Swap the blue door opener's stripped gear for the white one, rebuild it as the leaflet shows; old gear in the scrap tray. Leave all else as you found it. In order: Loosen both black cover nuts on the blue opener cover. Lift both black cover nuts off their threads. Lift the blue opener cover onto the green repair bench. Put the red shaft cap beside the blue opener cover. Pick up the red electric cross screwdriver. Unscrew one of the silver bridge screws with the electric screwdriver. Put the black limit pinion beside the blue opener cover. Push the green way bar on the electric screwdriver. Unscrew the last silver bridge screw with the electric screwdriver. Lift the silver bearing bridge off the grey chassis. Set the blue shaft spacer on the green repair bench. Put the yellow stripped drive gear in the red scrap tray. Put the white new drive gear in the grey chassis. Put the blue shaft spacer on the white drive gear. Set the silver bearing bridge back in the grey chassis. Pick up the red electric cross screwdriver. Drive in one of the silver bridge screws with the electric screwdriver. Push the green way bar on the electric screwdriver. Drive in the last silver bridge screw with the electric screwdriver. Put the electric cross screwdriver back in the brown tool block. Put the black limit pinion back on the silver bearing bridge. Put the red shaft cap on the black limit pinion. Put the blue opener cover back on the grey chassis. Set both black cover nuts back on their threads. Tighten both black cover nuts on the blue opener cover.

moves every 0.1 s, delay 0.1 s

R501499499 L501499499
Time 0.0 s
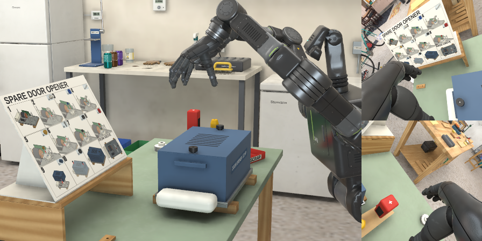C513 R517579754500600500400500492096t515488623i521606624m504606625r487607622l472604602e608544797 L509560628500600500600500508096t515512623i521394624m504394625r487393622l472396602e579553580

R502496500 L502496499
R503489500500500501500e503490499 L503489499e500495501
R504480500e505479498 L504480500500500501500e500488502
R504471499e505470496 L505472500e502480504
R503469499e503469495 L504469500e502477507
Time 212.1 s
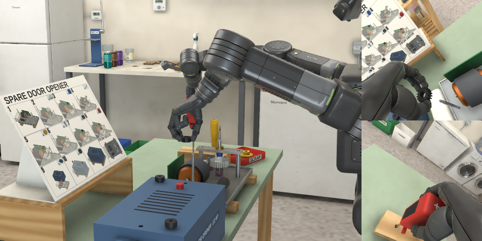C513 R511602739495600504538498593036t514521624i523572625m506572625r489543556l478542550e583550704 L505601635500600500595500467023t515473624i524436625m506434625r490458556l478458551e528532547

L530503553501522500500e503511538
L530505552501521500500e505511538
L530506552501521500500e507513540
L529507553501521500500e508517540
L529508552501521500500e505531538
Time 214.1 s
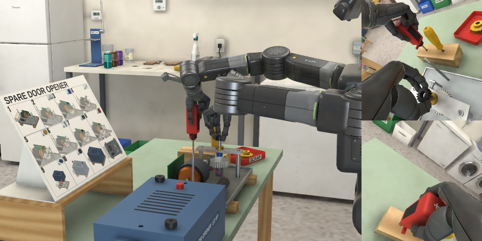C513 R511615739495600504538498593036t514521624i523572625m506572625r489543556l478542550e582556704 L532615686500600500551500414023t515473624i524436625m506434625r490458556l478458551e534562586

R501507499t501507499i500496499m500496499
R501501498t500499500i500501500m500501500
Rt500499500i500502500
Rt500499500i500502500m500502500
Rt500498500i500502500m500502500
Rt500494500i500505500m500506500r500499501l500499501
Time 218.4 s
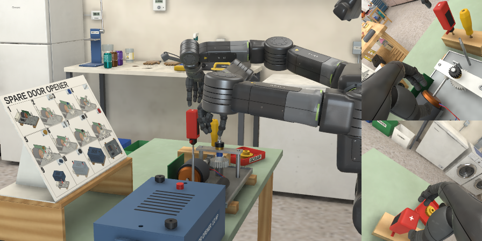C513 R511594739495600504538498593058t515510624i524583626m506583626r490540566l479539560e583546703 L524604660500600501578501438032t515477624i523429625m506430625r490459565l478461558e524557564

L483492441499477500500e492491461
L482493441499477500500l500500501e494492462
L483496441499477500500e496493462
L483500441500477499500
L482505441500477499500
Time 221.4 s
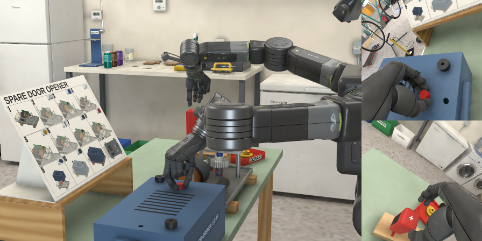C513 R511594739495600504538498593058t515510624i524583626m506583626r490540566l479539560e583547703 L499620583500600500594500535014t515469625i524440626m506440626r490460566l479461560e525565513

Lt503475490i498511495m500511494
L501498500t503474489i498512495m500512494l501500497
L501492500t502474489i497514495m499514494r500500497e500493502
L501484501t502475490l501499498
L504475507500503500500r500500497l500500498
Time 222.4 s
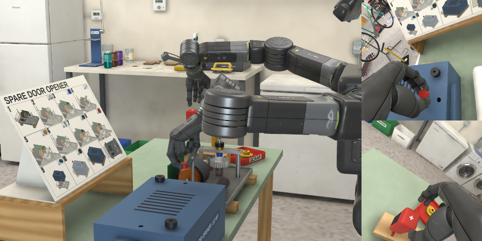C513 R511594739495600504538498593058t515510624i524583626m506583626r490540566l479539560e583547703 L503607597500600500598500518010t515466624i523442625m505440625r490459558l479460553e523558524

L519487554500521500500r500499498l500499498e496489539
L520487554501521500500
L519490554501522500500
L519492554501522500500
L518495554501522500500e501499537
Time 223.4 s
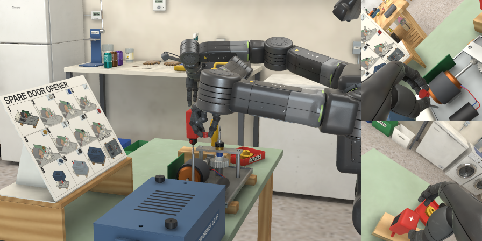C513 R511594740495600504538498593058t515510624i524583626m506583626r490540566l479539560e583547703 L521602651500600499585499447010t515466624i523442625m505440625r490458556l478458551e524556562

L519508554501521500500e512509538
L518507553501521500500e515508540
L518509552501521500500e517512540
L516510549502520501500e518513538
L513515538502515501500e515516528
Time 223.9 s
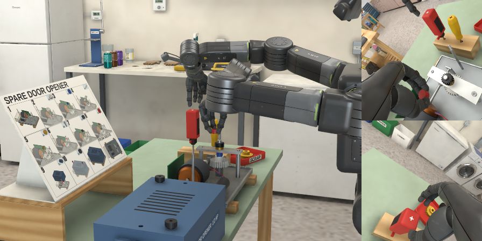C513 R511594739495600504538498593058t515510624i524583626m506583626r490540566l479539560e583546703 L528606675501600499564499423010t514466624i523442625m505440625r490457556l478458551e529559578

L509517524501510500500e511514519
L504512510501505500500
hold
hold
hold
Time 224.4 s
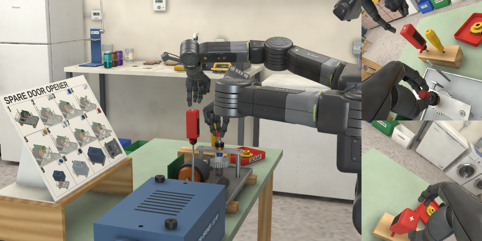C513 R511594739495600504538498593058t515510624i524583626m506583626r490540566l479539560e583547703 L532612687500600500551500414010t514466624i523442625m505440625r490457556l478458551e534564586

hold
L501502499
L502505499
L502506499
L501505498
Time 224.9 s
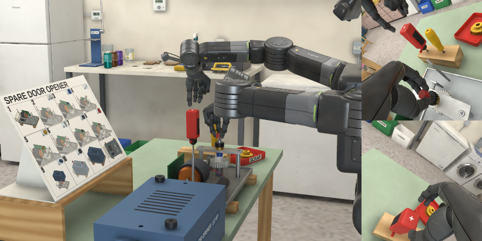C513 R511594739495600504538498593058t515510624i524583626m506583626r490540566l479539560e583547703 L532613687500600500551500414010t514466624i523442625m505440625r490457556l478458551e534565586

L501504498
L501504498i498513495m501514493
hold
hold
hold
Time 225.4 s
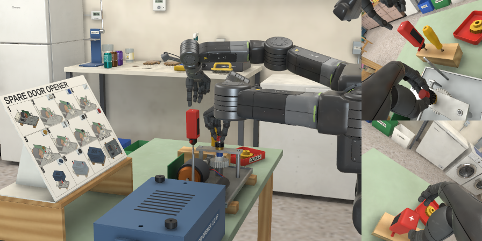C513 R511594739495600504538498593058t515510624i524583626m506583626r490540566l479539560e583547703 L532616686500600500551500414010t514466624i524442625m507440625r490457556l478458551e533566586

L501501499
L501503499
L500505499
L500505499
L500506498
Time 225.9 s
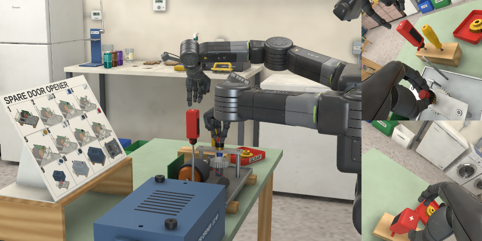C513 R511594739495600504538498593058t515510624i524583626m506583626r490540566l479539560e583547703 L532617686500600501551501414010t513467624i524443625m507440625r490457556l478458551e534567586

L500508498t505474490i497510496
hold
hold
L500504498
L500501498t506474489m498514493
L500498498
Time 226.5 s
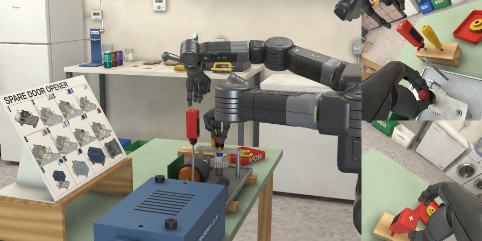C513 R511594739495600504538498593058t515510624i524583626m506583626r490540566l479539560e582547702 L532617686500600501551501414010t513467624i523444625m507440625r490457556l478458551e533567586

L501496498t507473489
L500495498
hold
hold
L501498499
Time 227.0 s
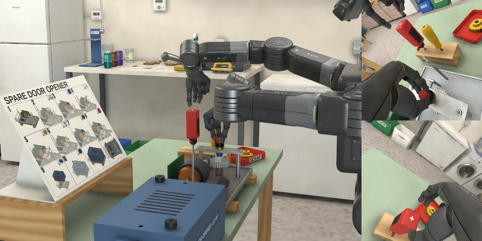C513 R511594740495600504538498593058t515510624i524583626m506583626r490540566l479539560e583547703 L532617686500600500551500414010t514467624i523443625m506440625r490457556l478458551e533567586

L501499499t504479493i499508497m500511495
Lt501493498i500503499m500504499
Lt500501500i500499500m500499500
Lt500501500i499499500m500499500
Lt500501500i499498500m500498500
Lt500502500i500498500m500498500
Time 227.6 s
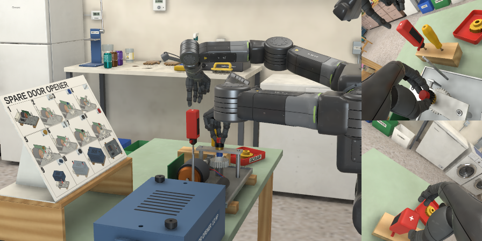C513 R511594739495600504538498593058t515510624i524583626m506583626r490540566l479539560e583547703 L532617687500600500551500414015t514470624i523441625m506438625r490457556l478458551e533567586

L500497498t500505500i500493500m500494500r500501501l500501501
L500485498t501508500i500489500m500490500r500503503l500501504
L500470497t501501500i500496500m500497500r500502506l500501503
L498459491t501504500i500494500m500495500l501501506e497476493
L494458481t500508500i500491500m500492500r500500503l501501504
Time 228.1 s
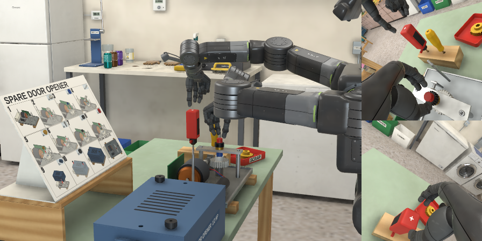C513 R511594739495600504538498593058t515510624i524583626m506583626r490540566l479539560e583547703 L532608686500600500551500414028t515475624i523432625m506431625r490460561l478460555e533562585

L488467465498496499500t500514500i500485500m500486500r500500502l501501504
L483479453496490497500t500513500i500487500m500488500r500500502
L479487446494484495500r500500502
R501497498t500499500i500501500m500501500 L478489444493480494500t500504500m500497500r500500502e488486468
R501486497 L479490444493478494500r500500502
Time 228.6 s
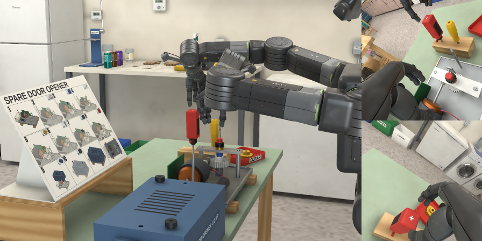C513 R511594739495600504538498593058t515510624i524584626m506584626r490540566l479539560e583547703 L524597665505600495565493425059t515490624i523416625m506416625r490460565l479461559e526554570

R501475492 L479491444493477493500
R501475474498500501500 L479493443493477492500
R500486455496500502500 L478495443493477492500
R500495444493499503500 L477497443494477491500e494498463
R501500441490499503500 L477499442495477491500e495497462
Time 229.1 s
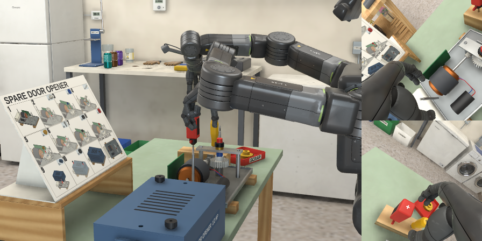C513 R511587728493600501538502593060t515510624i524584626m506584626r490540566l479539560e584542702 L515594640519598490585478452060t515491624i523416625m506416625r490460566l479461559e523552556

R501501442488499504500e502496501 L477500442496477491500
R501502442487500504500e501493498 L478502442496477491500
R501502442487500504500e500490496 L478501442497478490500
R501505442487499503500e499496496 L479505442498478490500
R500504441487499504500 L477504442499477490500
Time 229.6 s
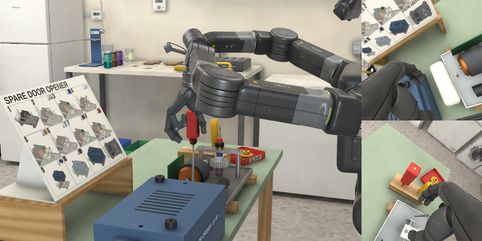C513 R511588700487598482536522591060t515509624i524584626m506584626r490540566l479539560e585539702 L505595613537593496592462488060t515491624i523416625m506416625r490460566l479461559e522551536

R500504441487499504500 L477505442500477490500
R501504442488499504500 L478504442500478491500
R501504442488499504500 L479505442501478491500
R501504442487499504500 L480505441502478491500
R500504443487499504500 L479505442503478491500
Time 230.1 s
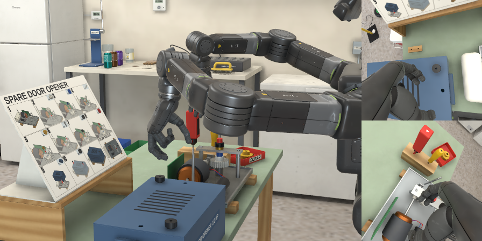C513 R510590668481590461532544584060t515509624i524584626m506584626r490540566l479539560e582540700 L494598583551585516581447524060t515491624i523416625m506416625r490460566l479461559e526557512

R501505443487499504500 L480505442503478491500
R501505443488499504500 L480505442503477491500e514505471
R501505443488499504500 L480505442504477492500e516504471
R501504442487498504500 L480505442505477492500e515504474
R501506444487498504500 L481506442506478493500e513506478
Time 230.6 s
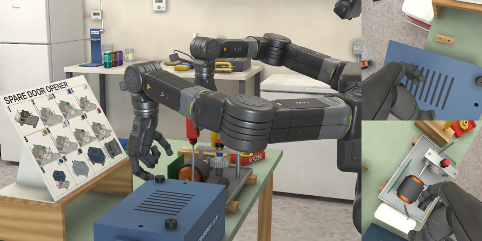C513 R510593642477580445528560575060t515509624i524584626m506584626r490540566l479539560e578543696 L485600558552576539561435545060t515491624i523416625m506416625r490460566l479461559e533560499

R501507444487498504500 L481504442506478493500
R500508445488499504500 L482503443507478494500
R501515447488499503500 L483506444507478495500
R501519449489499504500 L483506444507478495500
R501523453490499504500 L483506448507479496500
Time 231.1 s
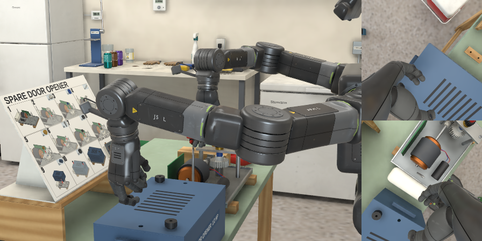C513 R510598611474565428522576561060t515509624i524584626m506584626r490540566l479539560e570551688 L474603528539563567532422555060t515491624i523416625m506416625r490460566l479461559e540563489

R501524464492499503500 L487510458506483497500
R501521477494499502500 L492511471504488499500
R502513490 L497508486502494499500
R502505497 L500502495
hold
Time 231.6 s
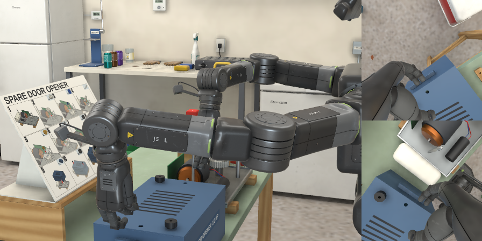C513 R510607600473557423518582554060t515509624i524584626m506584626r490540566l479539560e567557684 L470607515528557578519418553060t515491624i523416625m506416625r490460566l479461559e540566488

hold
hold
hold
R502499502 L501498502
R502499503
hold
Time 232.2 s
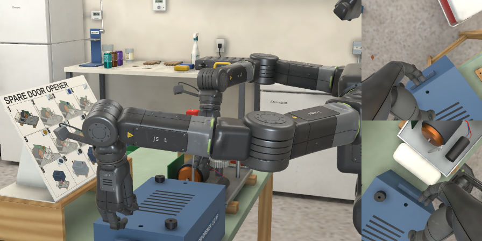C513 R510607600473558423519582554060t515509624i524584626m506584626r490540566l479539560e567557685 L470607515528557577519418554060t515491624i523416625m506416625r490460566l479461559e540565488

hold
hold
R501512500 L503511501
R501525500 L503524500
R502537500 L503535500e504510497
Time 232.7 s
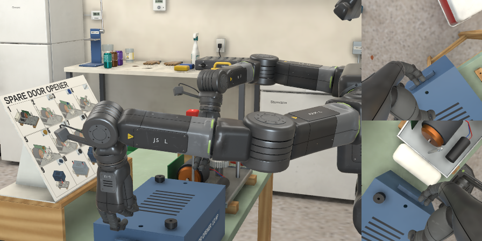C513 R510611601473558423519582555060t515509624i524584626m506584626r490540566l479539560e567560685 L470611515528557577519418554060t515491624i523416625m506416625r490460566l479461559e541567487

R501536500 L502536500e501509499
R502534501 L502533501
R501526500 L502525502
R500519496 L504517505
R498511492 L505509509500499501500
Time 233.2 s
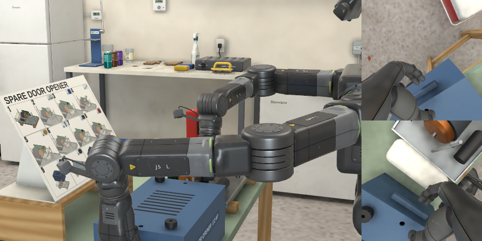C513 R510627600473558423519582554060t515509624i524584626m506584626r490540566l479539560e566568684 L470626516528557577519418554060t515491624i523416625m506416625r490460566l479461559e541571487

R497503488 L506503512
R497500488t500503500i500498500m500497500 L506500513t500497500i500503500m500503500
R498498491t500508500i500492500m500491500 L504499510t500492500i500508500m500508500
Rt500512500i500489500m500488500 Lt500488500i500512500m500512500
Rt500511500i500488500m500489500 Lt500489500i500508500m500511500
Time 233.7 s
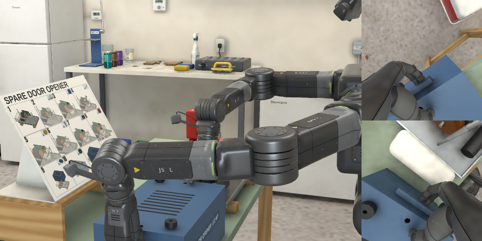C513 R508628595473558423519582555050t515514624i524580626m506579626r490540566l479539560e564569680 L472628520527557578519418554051t515486625i523420625m506421625r490460566l479461559e543572486

Rt500505500i500498500m500498499r500500499 Lt500499500i500501500m500500499
Rt501516497i499495499m500493497r500500497l500500498 Lt501490498i499505499m500503498r500500498l500500498
Rt502527493i499489497m500489495l501500497 Lt502479495i499510498m500509496r500500497
Ri499487497m500488496r500500497 L502497501t502475494i499514498m499513497l501500497
R502498501t502528492i499484497m500483495r500500497l501501497 L502496501t502474493i499517497m499516496r500500497
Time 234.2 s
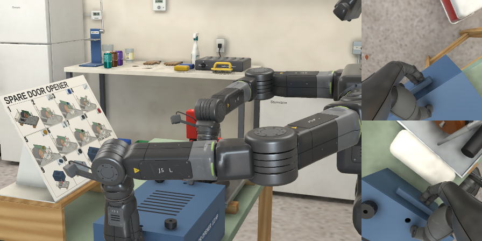C513 R508628595473557423518582554043t515519624i524577625m506577625r490540563l479539557e564569680 L472628520527557578519418553042t515480624i524422625m506423625r490460563l479461557e543572486

R501492501r500500497 L502490500i499518497m499517496r500500497l501499497
R501484501r500500497l500500498 L501482501
R501473501t502527493r500500497l500500498 L501473501i499516497r500500497l500500498
R502464501 L502465501t503474493l500500498
R502455501t503527493r500501497l500501498 L502456501r500499497l500500498
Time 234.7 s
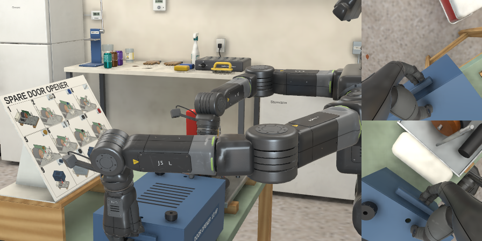C513 R508619596473557422518582554042t515519624i524576625m507577625r490540559l479540554e565565680 L472619520527556578519417553041t514480624i524424625m506424625r491460559l479460554e543569485

R502449503 L502449503
R505447511 L504446511
R507448520r500501499l500501499 L507447520t504473493r499499499l500499499e497482504
R510450529 L510449529
R511452533 L511452533
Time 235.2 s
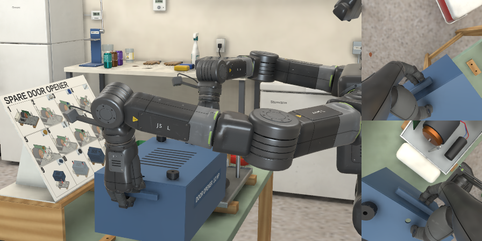C513 R510596602473557422518582554042t515519624i524576625m507577625r490542557l478541552e568553685 L474595527527556578519417553042t514480624i524424625m506424625r490459557l479459552e542562486

R512455535t504527492r499501499l500501499 L512455536r500499499l500499499
R511457537 L512457537
R512461540 L513460540
R514465544 L514465544
R515473548 L515473549e489487517
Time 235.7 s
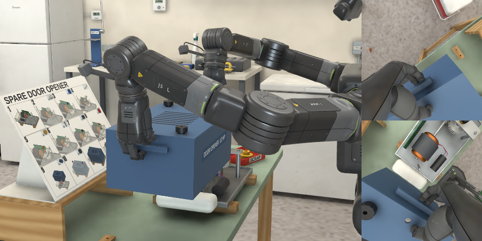C513 R515578618473557422518582554042t515519624i524576625m507577625r490542556l478542551e576546695 L478578543527556578519417553042t515480624i524424625m506424625r490458556l478458551e539557490

R516480551e527495527 L516479552e491488517
R516489554e529498527 L517488554
R517493554 L517493554
R517498554 L517497555
R516499554 L517498554499500500500
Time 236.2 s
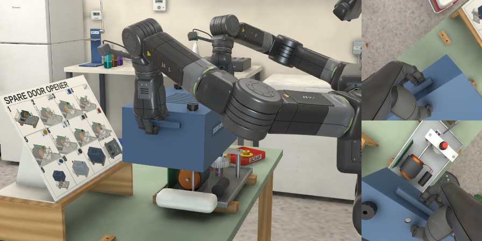C513 R522571643473557422518582554042t515519624i524576625m507577625r490542556l478542551e590545709 L485571568527556578519417553042t515480624i524424625m506424625r490458556l478458551e534553498

R516499554 L517498554
R516499555 L518498555498500501500
R517499554 L517498555
R517499554 L518498555e488493535
R517499554 L517499555499500500500e490491536
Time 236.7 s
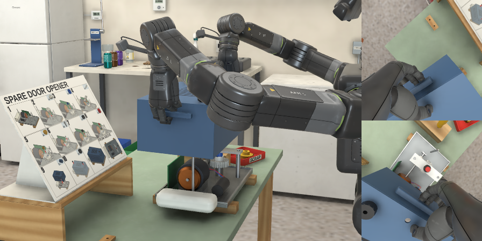C513 R530571672473557422518582554042t516520624i524576625m507577625r490542556l478542551e608551721 L493571597527557578519418554042t515480624i524424625m506424626r490458556l478458551e527551514

R516499554 L517499554e491490539
R516499554 L517499554e492493541
R516501554t504527493m499483495r500501500 L517500554e494494542
R515506552 L516505552e496495541
R514514548 L515513548
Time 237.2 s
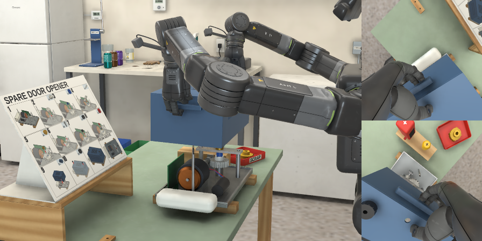C513 R536571696473557422518582554042t516520624i524576625m507577625r490543556l478542551e617553725 L499571621527557578519418554042t515480624i524424625m506424626r490458556l478458551e523548529

R510528532 L511527532
R505539515 L506538515
R500542502e509513503 L502542502
R499539497e507511502 L500539498
R500536497e506508502 L501535498
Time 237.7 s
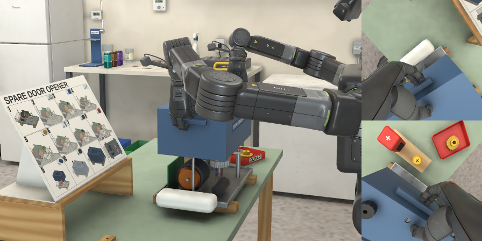C513 R539589708473557422518582554042t516520624i524576625m507577625r490543556l478542551e625560727 L503589633527557578519418554042t515480624i524424625m506424626r490458556l478458551e521555537

R501536498e505511501 L502535499
R501536500e503513501 L502535500
R500534499e502510501 L501533499
R501533498 L501533498
R500525497 L501526498e500512500
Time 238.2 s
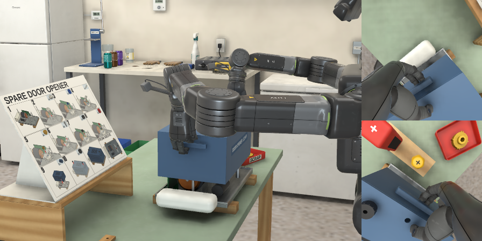C513 R539607709473557422518583553042t516520624i524576625m507577625r490543556l478542551e627565728 L503607633528557577519418554042t515480624i524424625m506424626r490458556l478458551e520565536

R501513498 L501513498e501503501
R501505498 Le501499502
Re498503500 L502500499
hold
hold
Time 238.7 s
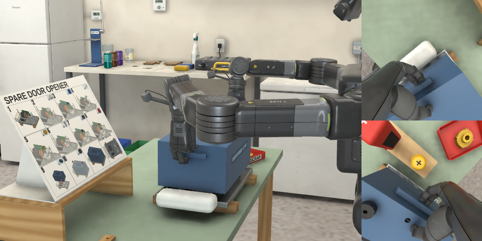C513 R540611708473557422518582554042t516520624i524576625m507577625r490543556l478542551e628565728 L503611633527557578519418554042t515480624i524424625m506424626r490458556l478458551e521566535

hold
R500500497501501499500 L501501498
R500503496501500498500 L501504496499500500500
R500506496 L501507496
R500507498 L501508498
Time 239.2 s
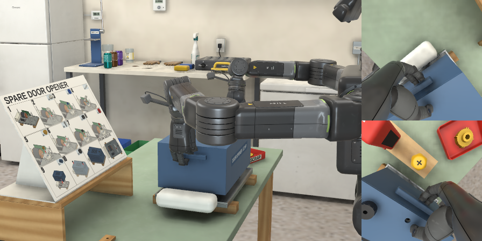C513 R539612708474557422519582553042t516520624i524576625m507577625r490543556l478542551e627566728 L503612633528557578518418554042t515480624i524424625m506424626r490458556l478458551e520567535

R500508499 L501509499
R501508499 L501508499e501501502
R501508498 L501508499e501501502
R501507498 L500507499e501501501
R501505498 L501506498e500503502
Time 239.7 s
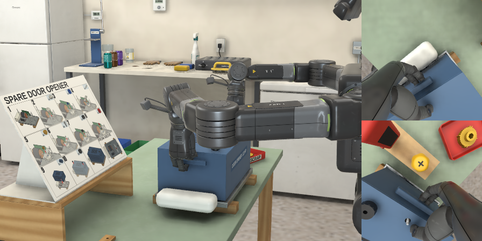C513 R539616708474557422519582553042t516520624i524576625m507577625r490543556l478542551e627566728 L503616633528557578518418553042t515480624i524424625m506424626r490458556l478458551e521569535

L501501499499499500500e500500502
L501498499e500498502
Le500499502
hold
hold
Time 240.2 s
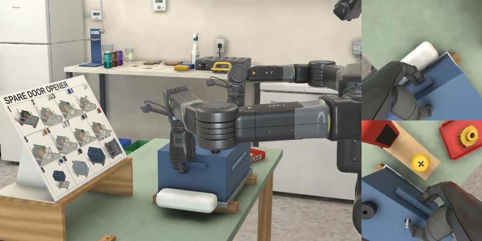C513 R539618708474557422519582553042t516519624i524576625m507576625r490543556l478542551e627567728 L503618633527556578518417554042t515480624i524424625m506424626r490458556l478458551e521570535

R500499498t502514498i499492499m499491498 L501499499t502486498i499508499m500508498
Rt500499500i500499500m500499500 Lt501500500i500501500m500501500
Ri500501500m500501500 Lt500501500i500499500m500499500
Rt500499500i500502500m500502500 Lt500501500i500499500m500498500
Rt500499500i500502500m500502500 Lt500502500i500499500m500498500
R501499500t500498500i500502500m500503500 L500499497t500503500i500498500m500498500
R504498506t500491500i500507500m500507500r500498503l501498502 L498499491500500500500t500509500i500492500m500493500r500500503l500501503
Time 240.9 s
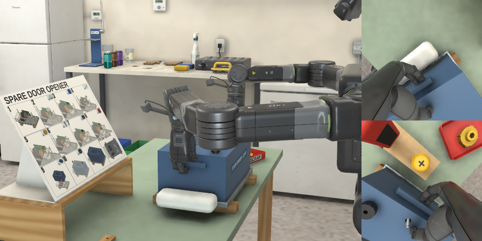C513 R539618708474557422519582554049t515516624i524580625m506579625r490543556l478542551e626567728 L503618633527557577518418554048t515484624i524420626m506421626r490458556l478458551e521570535

R506496514t500490500m500506500r500497504l500499502 L495496483i499492500m500495500r500501504
R508489519t500494500i500503500m500503500r500498507l500499504 L493489479t500505500i500496500r500503505l501502506
R508479518t500505500i500496500m500496500r500499508l501498507 L494479480t500495500i500503500m500504500r500501508l501502507
R506463512t500513500i500490500m500490500r500500506 L496464485t500488500i500510500m500510499e501481490
R502452503t500513500i500488500m500488500 L500453489t500488500i500512500m500512499e501475494
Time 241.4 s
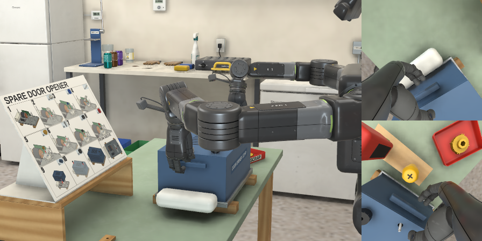C513 R542611715474558423520582554052t515514624i524581626m507580626r490540566l479539558e629565728 L500611625527557578518418554052t515486625i524418626m506420626r490460565l479461559e521567529

R496455484t500504500i499498500m500498500 L508455480t500496500i500511500m500506500r500500501
R492468466501499500500t501512498i499494499m500495498r500500498l500501499 L517468466498501500500t500497500i500506500m500504500
R489483455503495499500t500501500i500497500m500497500r500500499l500500501 L522483456490505504500i500501500l500500499
R488491455506490499500t500504499i500496499m500496499l500500501 L524491455481509508500t501488498i499505499m500506498r500500498l500500498
R488498460510482498500t501512497i499491498m499491498r500500498l500500498 L526497457474512511500t500498500i500502500m500501500r499500500l500500499
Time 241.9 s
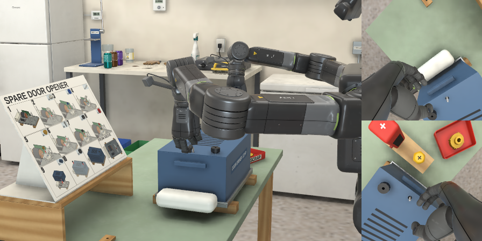C513 R539597704477560423518580557033t516524624i524572625m506572625r490540565l479539559e625561727 L506597612528563572522423559036t515479625i524428626m506428625r490460566l479461560e524559520

R488499464514475498500t500501500i500499500m500499500r500500501l501500500 L527499458471513513500t500501500i500501500r500500501
R489499465516471498500t500508499i500496500m500496500r500500499l500500499 L527500459471513515500i500498500r500500501l500500501e505470502
R489498464517470500500t499491502i501504501m500504501r500500502l500500502 L527500458472513517500e509459502
R490499463517470502500m500503501l500500501 L528500457473513518500i500499500e514448503
R490498463517471504500 L527500458474513519500e516448507
